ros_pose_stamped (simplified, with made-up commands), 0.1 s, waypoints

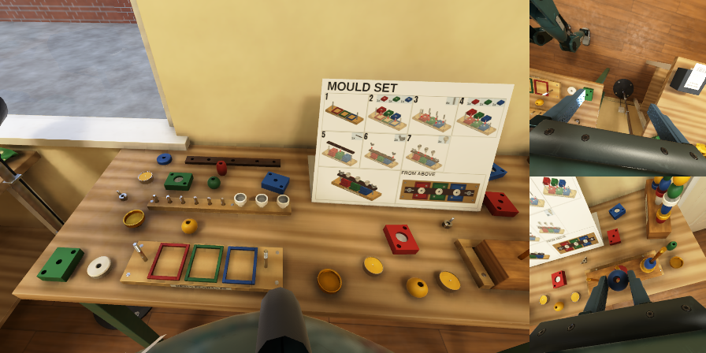R 337 -558 228, 55 -4 -83, -7 -100 0, 34. L 180 565 310, 0 0 -100, 0 100 0, 110. Base. Camera 111 4 501, 71 4 -70, 5 -100 0
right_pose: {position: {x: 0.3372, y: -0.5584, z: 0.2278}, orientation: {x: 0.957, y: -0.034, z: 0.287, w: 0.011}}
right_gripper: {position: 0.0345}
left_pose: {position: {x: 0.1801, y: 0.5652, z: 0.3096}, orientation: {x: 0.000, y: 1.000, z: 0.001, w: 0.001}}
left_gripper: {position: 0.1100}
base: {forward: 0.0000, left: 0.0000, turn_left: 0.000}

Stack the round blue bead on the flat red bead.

right_pose: {position: {x: 0.3562, y: -0.5584, z: 0.2258}, orientation: {x: 0.957, y: -0.033, z: 0.288, w: 0.012}}
right_gripper: {position: 0.0290}
left_pose: {position: {x: 0.1803, y: 0.5651, z: 0.3095}, orientation: {x: 0.000, y: 1.000, z: 0.001, w: 0.001}}
base: {forward: 0.0007, left: 0.0008, turn_left: 0.000}
